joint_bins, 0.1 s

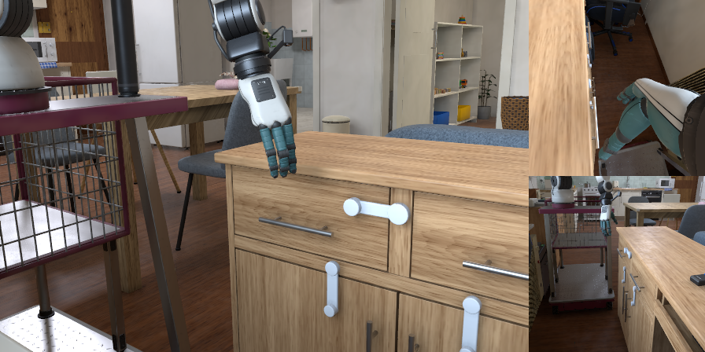R joints -39 36 1 128 104 -10 -26, 643 210 776, -24 39 -89, 77 -49 -42, 96, tips 15 -12 123, 21 106 124, 4 106 125, -13 107 122. Camera 1197 -534 944, -60 76 -23, 79 61 -3

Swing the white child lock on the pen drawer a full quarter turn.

139 132 133 126 135 133 127 255 128 128 128 128 128 128 128 128 128 128 128 128
